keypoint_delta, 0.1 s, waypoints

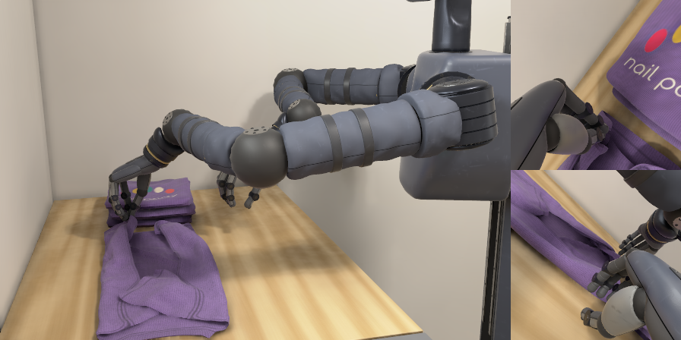R -37 342 1165, -24 97 -6, -91 -24 -35, 21, tips 15 29 124, 21 65 125, 4 65 125, -13 65 122, -28 68 109. L -271 370 1187, -11 99 -2, 98 10 -20, 0, tips 13 -44 124, 21 -47 125, 2 -50 127, -13 -47 122, -28 -49 110. Base. Camera 1226, 0 23 97, 100 2 0

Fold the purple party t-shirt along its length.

R503501500494499498502501502t500500500i500500500m500501500r500500500l500500500 L506505501498500499499499500t506468483i498518491m503512493r500500500l500500500 B500500499
